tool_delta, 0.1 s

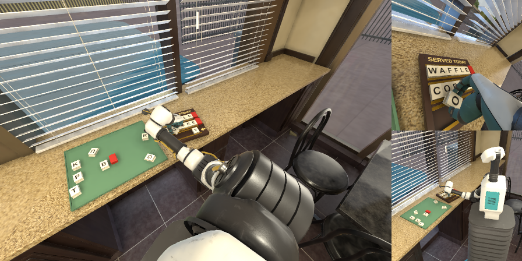R -124 614 599, 0 100 0, 36 0 93, 29, tips 15 25 124, 23 69 125, 6 69 125, -10 43 56, -22 42 51. Base. Head -56 46. Camera 676, 0 72 69, 100 0 0

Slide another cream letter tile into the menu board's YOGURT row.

R437547500500500540485t501516496i499491498m500491497r500500500l500500500 B500500500 E501500
